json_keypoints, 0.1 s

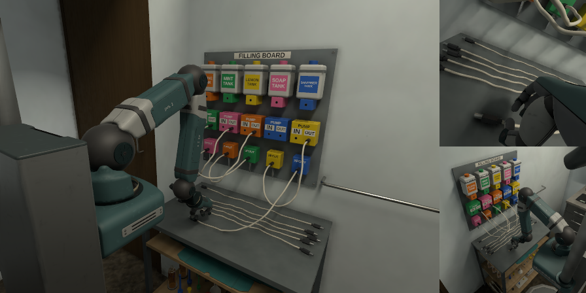R 454 33 25, 9 26 -96, 94 -34 0, 7, tips 18 31 106, 18 63 108, 7 44 74. Base. Camera -251 -489 591, 82 50 -28, 53 -85 3
{"arm": {"points": [443.1, 1.3, 140.4, 441.5, 37.6, 25.2, 466.9, 28.4, 25.1], "thumb": [17.5, 31.1, 106.5], "index": [17.7, 62.7, 108.0], "middle": [6.5, 43.6, 73.8]}, "base": [0.0, 0.0, 0.000]}

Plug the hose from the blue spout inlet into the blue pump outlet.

{"arm": {"points": [442.8, 2.2, 135.8, 441.0, 38.7, 20.7, 466.6, 29.5, 20.6], "thumb": [17.4, 30.4, 107.1], "index": [17.2, 62.7, 107.4], "middle": [6.4, 43.8, 73.5]}}
